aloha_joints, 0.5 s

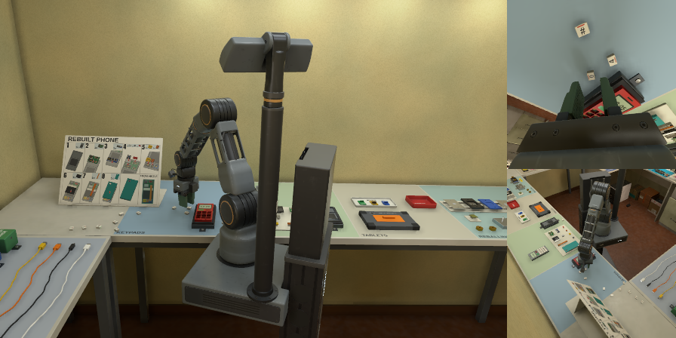R joints 39 22 116 0 41 -22, 373 -251 56, 0 0 -100, -30 -95 0, 30. Torso joints 481. Base. Camera -260 1043 735, 25 -90 -35, -96 -28 4
[0.677, 0.385, 2.032, 0.004, 0.723, -0.378, 0.32, 0.481, 0.000, 0.000, 0.000]

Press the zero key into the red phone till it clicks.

[0.676, 0.433, 2.044, 0.004, 0.662, -0.387, 0.21, 0.481, 0.000, 0.000, 0.000]
